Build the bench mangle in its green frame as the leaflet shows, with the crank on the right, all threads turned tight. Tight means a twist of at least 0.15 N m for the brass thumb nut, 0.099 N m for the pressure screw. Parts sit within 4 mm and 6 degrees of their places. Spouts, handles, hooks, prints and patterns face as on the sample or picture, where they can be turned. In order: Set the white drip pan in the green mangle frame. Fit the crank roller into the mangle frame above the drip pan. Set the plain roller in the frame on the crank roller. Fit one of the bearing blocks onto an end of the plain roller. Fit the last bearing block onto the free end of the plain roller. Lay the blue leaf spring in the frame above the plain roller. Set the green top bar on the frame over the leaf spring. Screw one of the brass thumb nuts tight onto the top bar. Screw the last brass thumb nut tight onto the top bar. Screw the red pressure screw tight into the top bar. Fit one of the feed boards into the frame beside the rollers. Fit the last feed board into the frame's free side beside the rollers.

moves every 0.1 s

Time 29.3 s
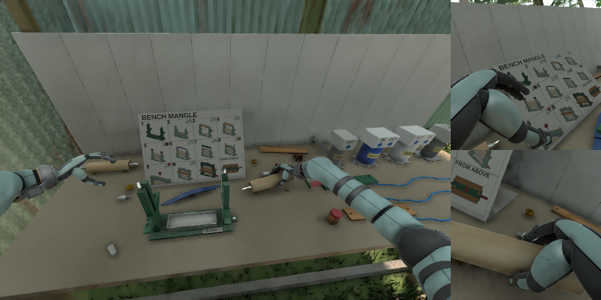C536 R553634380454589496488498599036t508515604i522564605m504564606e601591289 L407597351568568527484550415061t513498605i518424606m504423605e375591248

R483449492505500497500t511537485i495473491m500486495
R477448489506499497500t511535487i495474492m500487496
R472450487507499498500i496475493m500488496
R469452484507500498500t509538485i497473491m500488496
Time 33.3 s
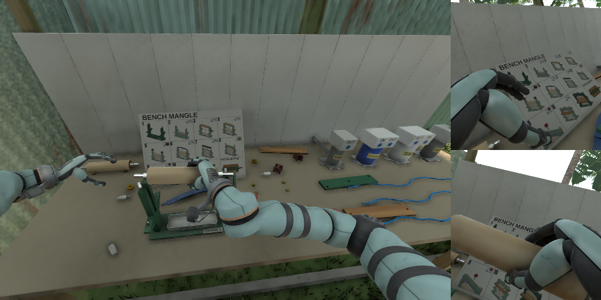C536 R476589339436563544497440580036t513514604i518564605m503561605e577596299 L407597351568568527484550415061t513498605i518424606m504423605e376591248

R502498500500499500500
R502500499t506542482m501489496
R501502498e502498501
R501504498t506541483
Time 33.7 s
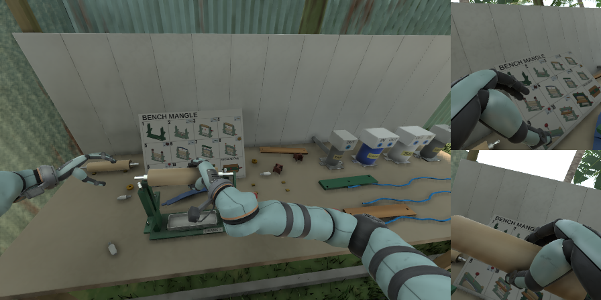C536 R476590340436563544496440580036t513514604i518564605m504562605e578595299 L407597351568568527484550415061t513498605i518424606m504423605e376591248

R502505498
R502506498i499472491m501489497
R502506498
R502506498
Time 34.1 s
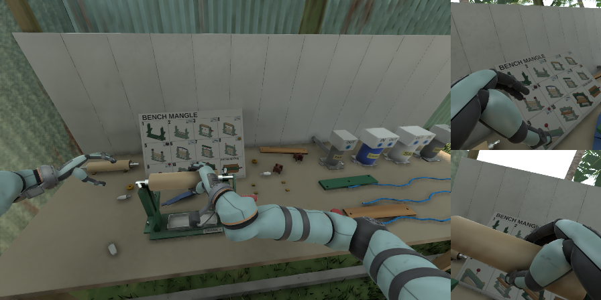C536 R476594339436563544496440580036t513514604i519564605m504562605e578597298 L407597351568568527484550415061t513498605i518424606m504423605e376591248

R501506498t506540484
R501506499
R502505499t507539485i497473491m499490497
R502502498
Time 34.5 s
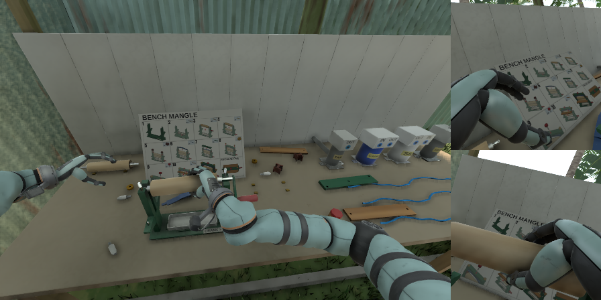C536 R476598340436563544496440580036t511514604i520564605m505562605e579599297 L407597351568568527484550415061t513498605i518424606m504423605e376591248

hold
Rt508538486i497474492
hold
hold
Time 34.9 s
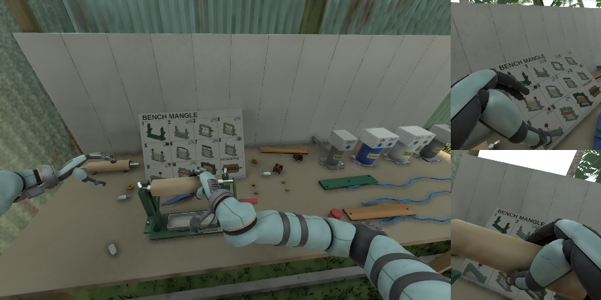C536 R476598339436563544496440580036t511514604i516564605m503562605e579599296 L407597351568568527484550415061t513498605i518424606m504423605e376591248

R502503499t508539485
R502510499500500501500e502503498
R502516499e502506496
R502520499t507540484i501474492e501509493
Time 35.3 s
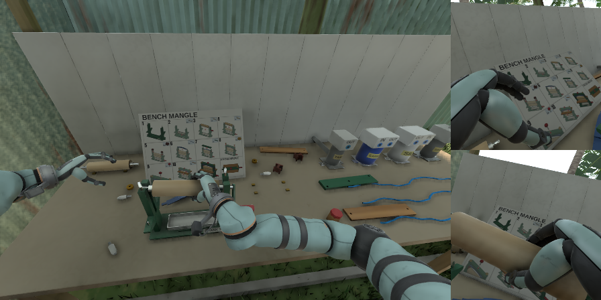C536 R476603339435563544496440580036t514514604i515564605m503561605e579601295 L407597351568568527484550415061t513498605i518424606m504423605e376591248

R501523499e500510492
R501523498t505541482i501473491m501490496e500510492
R501524499499500501500e500510492
R501522499e499509492
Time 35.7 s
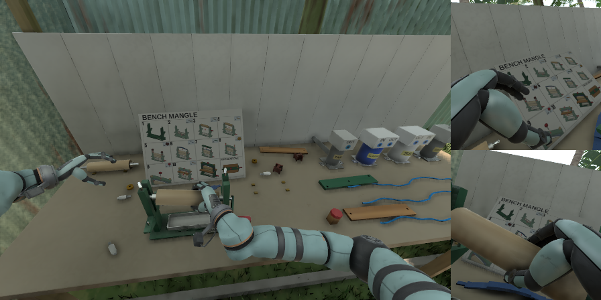C536 R476615339435562543496440580035t515515604i514564605m503561605e579606291 L407597351568568527484550415061t513498605i518424606m504423605e376591248

R502520498500500500500e499508493
R502516499t503542481i503472490m501489496e499507495
R502512499e499505496
R502507499e498503498
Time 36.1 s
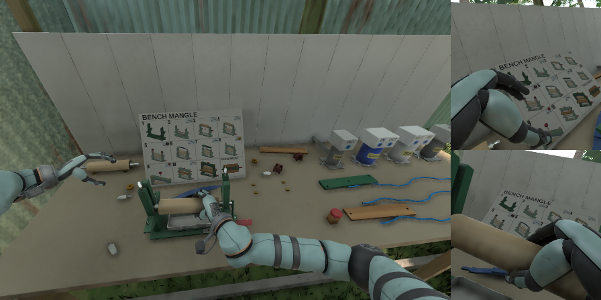C536 R476623339435562543496440580035t513515604i517564605m503561605e579609288 L407597351568568527484550415061t513498605i518424606m504423605e376591248

Re499501499
R501498498t505540482
Rt506540484i499472491
hold
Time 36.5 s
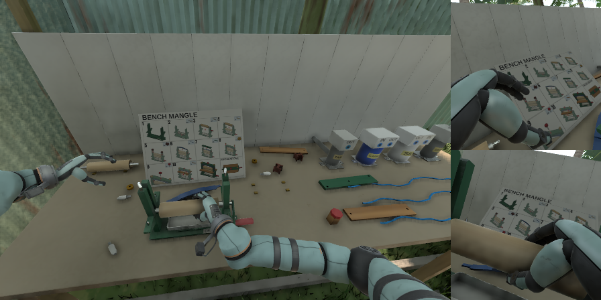C536 R476625339435562543496440580035t511515604i517564605m504561605e579610288 L407597351568568527484550415061t513498605i518424606m504423605e376591248

R501498499t505531491i499479495m500492498
Rt502511498i501493499m500497499
Rt500499500i501500500m500501500
Rt500499500i501501500
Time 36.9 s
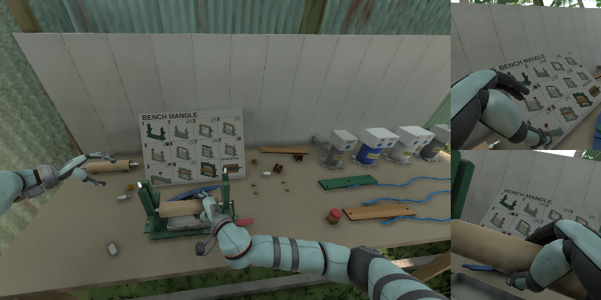C536 R476624340435562543496440580038t511513604i517565605m503562605e579610288 L407597351568568527484550415061t513498605i518424606m504423605e376591249

Rt500499500i500502500m500502500
Rt500499500i500502500m500502500
Rt501495500i500505500m500506500
Rt502490500i500510500m500510500
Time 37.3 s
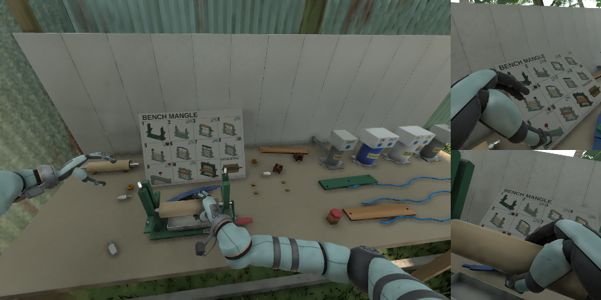C536 R476624340435562543496440580042t511511604i517567605m503564605e579610288 L407597351568568527484550415061t513498605i518424606m504423605e376591249

Rt502488500i500511500m500511500
Rt501493500i500507500
Rt500498500i500502500
hold
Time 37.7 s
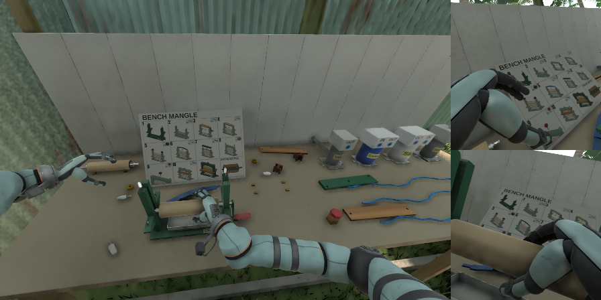C536 R476624340435562543496440580063t513501604i517577606m503576605e579610288 L407597351568568527484550415061t513498605i518424606m504423605e376591249

R502498498
R506494496t500501500
R511488493
R517483488e517493499
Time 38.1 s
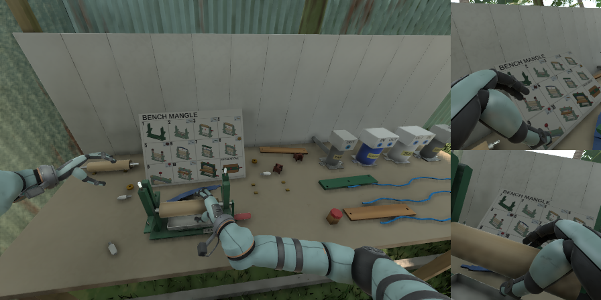C536 R478623339435562543496440580062t513502604i517577606m503576605e581609287 L407597351568568527484550415061t513498605i518424606m504423605e376591249

R518477485501500499500e518490501
R505470487502500494500e503488509
R489464489503499490500e485487518
R479456490504499489500e473485523
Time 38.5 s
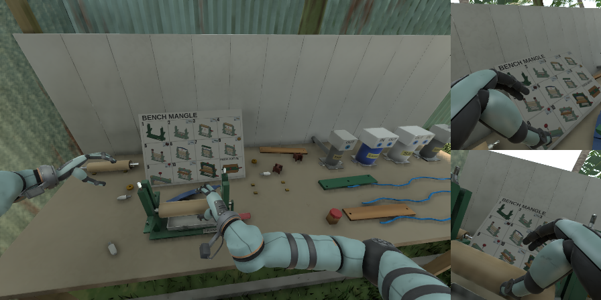C536 R480610333440566545490439578062t513502604i517577606m503576605e582604291 L407597352568568527484550415061t513498605i518424606m504423605e375591249

R476450490504500490500e465483525
R478446492503500491500e463479524
R482445495502499491500e465475522
R490443500502499492500e472471520
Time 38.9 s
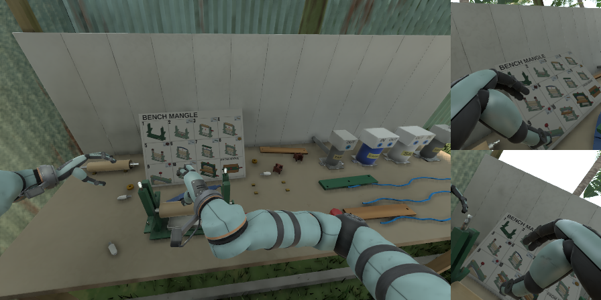C536 R471588330450573547481437575062t513502604i517577606m503576605e568595301 L407597351568568527484550415061t513498605i518424606m504423605e376591249

R498442504502500494500e481467519
R509445509502500496500e494466516
R519448514502500496500e507466512
R529453518501500497500e519469508
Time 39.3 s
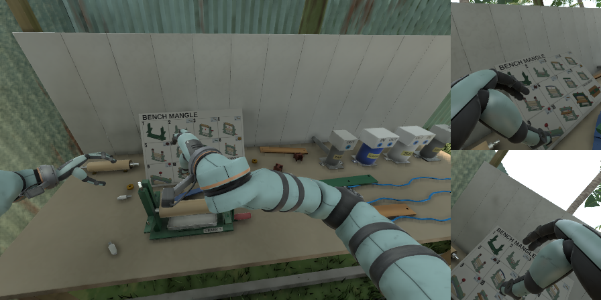C536 R473567333456575549476437574062t513502604i517577606m503576605e564580309 L407597351568568527484550415061t513498605i518424606m504423605e376591249

R535458520e528473504
R540464521
R543467521501500500500
R545470521
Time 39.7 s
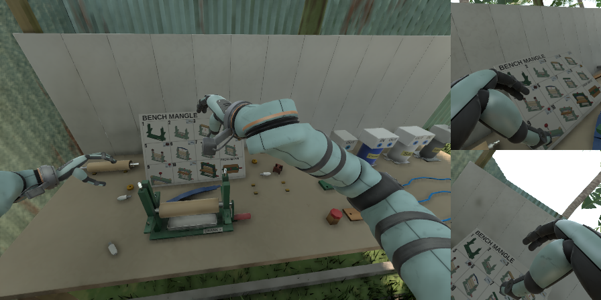C536 R488550343457576549474437573062t513502604i517577606m503576605e578570309 L407597351568568527484550415061t513498605i518424606m504423605e376592249

R546473522500500501500
R548477522499501502500
R550479521499501503500
R552482519500500503500
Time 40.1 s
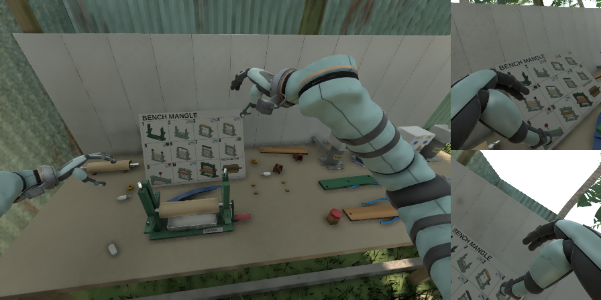C536 R511538354455575549476437574062t513502604i517577606m503576605e594566303 L407597351568568527484550415061t513498605i518424606m504423605e376592249

R553486518500500504500
R555490517499501505500
R556495513498501506500e526508479
R556501506498501507500e525515476
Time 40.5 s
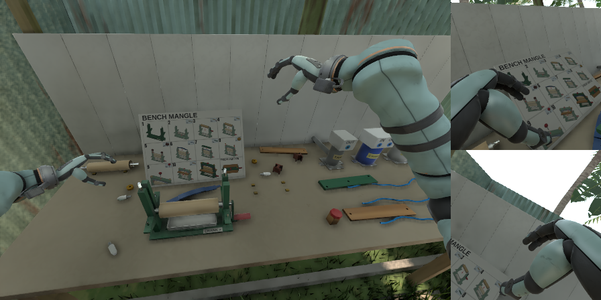C536 R535533361450572547480437575062t513502604i517577606m503576605e607567294 L407597351568568527484550415061t513498605i518424606m504423605e375591249

R556507498498501507500
R554512488498501507500
R552514479497501507500
R549513472497500507500e523520459
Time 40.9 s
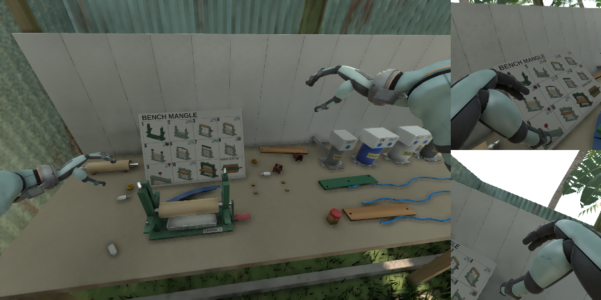C536 R558538357442568546488438577062t513502604i517577606m503576605e620574278 L407597351568568527484550415061t513498605i518424606m504423605e375591248

R546512468498500506500e517522460
R544510466498500504500e514521460
R543508464498500503500e511518462
R543506463498500503500e507517465
